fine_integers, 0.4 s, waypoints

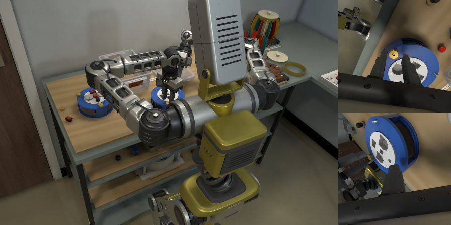R 440 -82 927, -52 48 -71, 52 -48 -70, 0. L 333 21 921, 0 0 -100, 93 36 0, 30. Base. Camera -512 498 1705, 65 -38 -66, -44 -89 7
43984,-8217,92653,-21968,-9571,3967,0,33256,2106,92078,-17816,-25850,-6,2969,0,0,0

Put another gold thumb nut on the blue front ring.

44013,-8296,92616,-21970,-9569,3969,0,35738,7199,94259,-11190,-29363,27,2969,-2,-4,1
